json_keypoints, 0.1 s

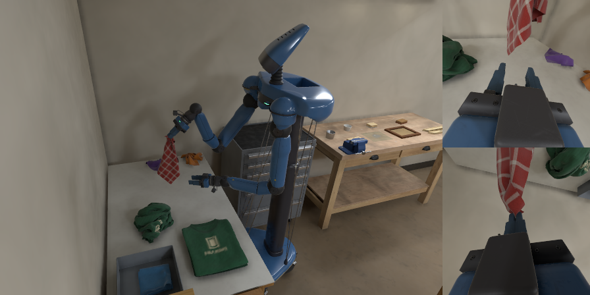R 620 -130 443, 71 3 -70, -31 91 -28, 3. L 502 -73 142, 86 -48 -15, -48 -87 0, 45. Base. Camera 733 1431 1206, -24 -85 -48, -97 25 3
{"right": {"points": [534.6, -132.8, 527.3, 623.3, -140.2, 446.1, 616.1, -119.2, 439.6]}, "left": {"points": [398.4, -15.5, 159.8, 486.4, -101.4, 141.7, 517.9, -44.5, 141.6]}, "base": [0.0, 0.0, 0.000]}

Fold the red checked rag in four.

{"right": {"points": [534.5, -132.7, 527.4, 622.7, -138.8, 445.8, 616.5, -120.6, 440.1]}, "left": {"points": [398.3, -15.5, 159.8, 486.4, -101.4, 141.7, 517.8, -44.5, 141.6]}, "base": [-0.1, 0.0, 0.000]}
